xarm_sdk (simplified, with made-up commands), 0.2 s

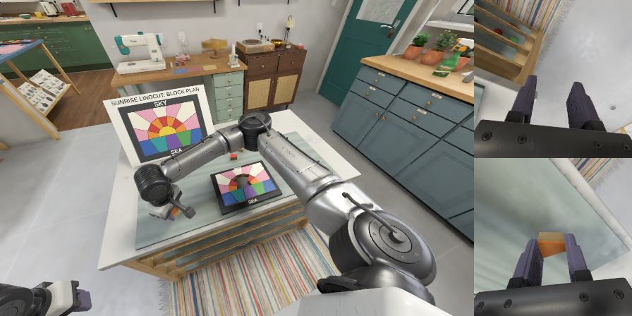R 506 -159 804, 1 0 -100, -23 97 0, 32. L 520 132 821, 0 1 -100, 35 94 1, 42. Base. Head -60 47. Camera 199 -69 1322, 34 -59 -74, -87 -50 0
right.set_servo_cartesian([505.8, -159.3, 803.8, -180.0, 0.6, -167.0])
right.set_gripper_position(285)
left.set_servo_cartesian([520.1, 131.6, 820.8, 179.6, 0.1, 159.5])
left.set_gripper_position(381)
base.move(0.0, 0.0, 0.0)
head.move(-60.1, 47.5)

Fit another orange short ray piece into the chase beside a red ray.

right.set_servo_cartesian([505.8, -159.3, 809.1, -179.9, 0.5, -167.0])
right.set_gripper_position(232)
left.set_servo_cartesian([520.3, 131.6, 820.7, 179.6, 0.1, 159.5])
base.move(-0.2, -0.2, 0.0)
head.move(-60.0, 47.5)
